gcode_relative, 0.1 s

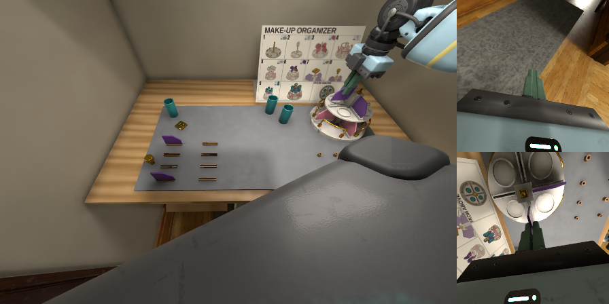R 438 -599 973, 1 1 -100, -95 32 -1, 3. L -161 267 388, -82 0 -57, 0 100 0, 0. Base. Head -25 56. Camera 181 -30 1290, 51 -24 -83, -42 -91 0

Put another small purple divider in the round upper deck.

T1 G91 G1 X0.3 Y-1.1 Z-3.3 A0.1 B0.0 C-0.3 S0.0
T2 G91 G1 X0.0 Y0.0 Z0.0 A0.0 B0.0 C0.0 S0.5
